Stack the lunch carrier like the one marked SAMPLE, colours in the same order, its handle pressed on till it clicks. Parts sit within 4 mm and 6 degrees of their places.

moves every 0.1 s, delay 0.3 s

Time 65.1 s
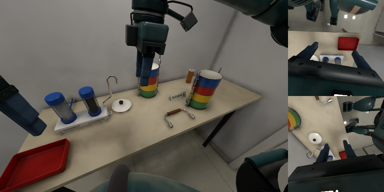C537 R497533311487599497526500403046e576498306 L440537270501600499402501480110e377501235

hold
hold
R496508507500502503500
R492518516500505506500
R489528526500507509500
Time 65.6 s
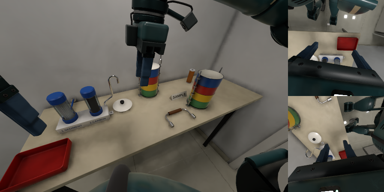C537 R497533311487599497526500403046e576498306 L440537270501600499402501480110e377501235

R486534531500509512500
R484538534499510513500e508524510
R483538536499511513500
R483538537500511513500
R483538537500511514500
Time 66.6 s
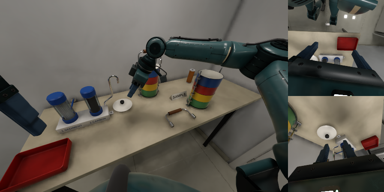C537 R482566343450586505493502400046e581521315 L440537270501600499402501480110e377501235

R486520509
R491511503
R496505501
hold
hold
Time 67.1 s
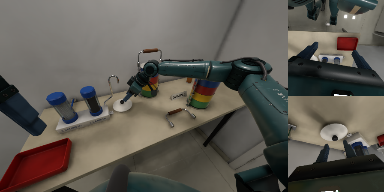C537 R474582354439579510483499401046e577533319 L440537270501600499402501480110e377501235

R500500500
hold
R499501501
R496506502
R491512504501500500500
R488517505
R487518504e485505504
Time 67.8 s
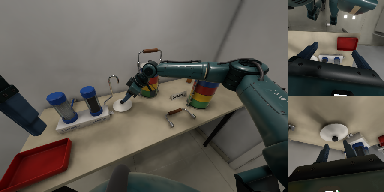C537 R473584354439579510483500402046e575534320 L440537270501600499402501480110e377501235

R488516503
R490512502
R495508501
hold
hold
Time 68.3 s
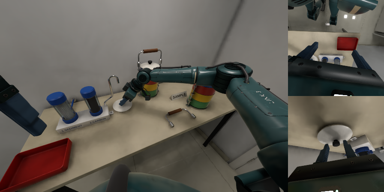C537 R466592356439579511483500402046e568537322 L440537270501600499402501480110e377501235

hold
R500500500500500500460
R500500500500500500460
R500500500500500500460
R500500500500500500467
hold
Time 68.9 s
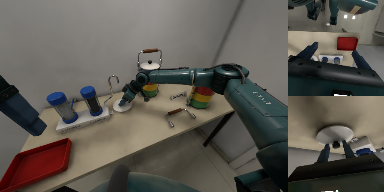C537 R466593356439579511483500402037e568538322 L440537270501600499402501480110e377501235

hold
R503495499
R510486498
R519475495
R527468490
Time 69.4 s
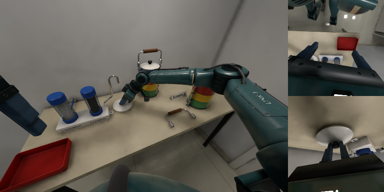C537 R466593356439579511483500402022e568538322 L440537270501600499402501480110e377501235

R532465485
R534464481e536480484
R534465478
R534466477
R535467478499501500500
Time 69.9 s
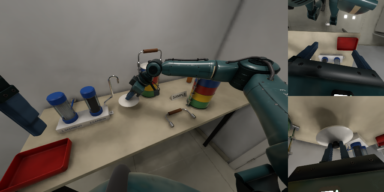C537 R481576350439579512482501402022e584529316 L440537270501600499402501480110e377501235

R536466479
R538467482
R541468485
R544470489e529499472
R546472493e526500472
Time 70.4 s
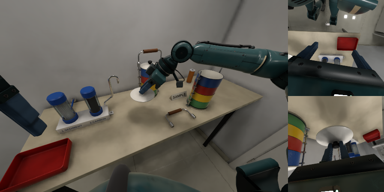C537 R501558338439579512481501402022e603525304 L440538270501600499402501480110e377501235

R547474497e523502473
R548476500
R548477502
R549479505
R550482509
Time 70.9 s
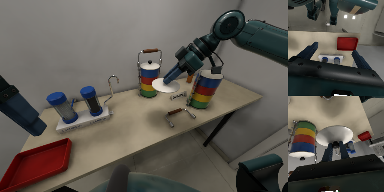C537 R525543335439579512482501402022e617526289 L440537270501600499402501480110e377501235

R550486514
R549490520
R548494525499500499500
R546498527
R544500528e497495503
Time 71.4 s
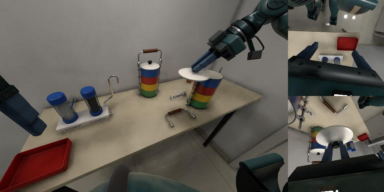C537 R549535339439579512482501402022e622529282 L440537270501600499402501480110e377501235

R537501524
R525500518
R514501511
R508500506
R504500503
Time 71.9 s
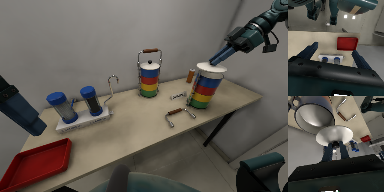C537 R571534352440579511482500402022e621528283 L440537270501600499402501480110e377501235

hold
hold
R501499500
hold
hold
hold
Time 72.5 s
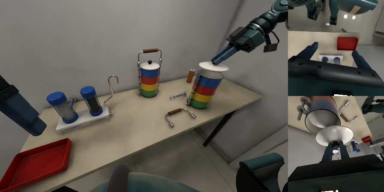C537 R574534355440579511482500402022e620528285 L440537270501600499402501480110e377501235

R506502508
R512506515
R512514515
R509519511
R505519506
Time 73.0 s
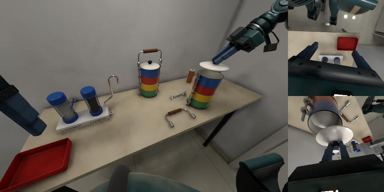C537 R576534357440579511482500402022e619527286 L440537270501600499402501480110e377501235

R502517502
R500513499
R500510499
hold
hold
